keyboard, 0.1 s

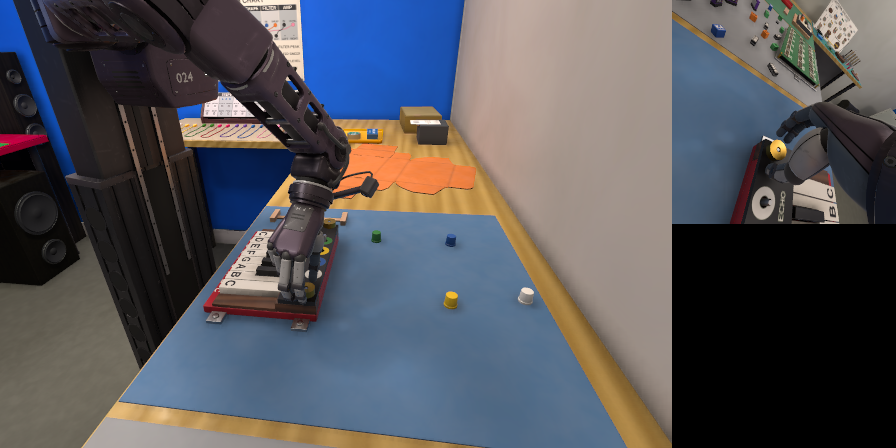R -51 318 425, 0 100 0, -40 0 -91, 36, tips 11 15 104, 21 63 105, 6 63 105, -8 34 51, -18 34 46. Base. Camera 374, -1 46 89, 100 2 0

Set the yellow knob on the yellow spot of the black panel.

> r4
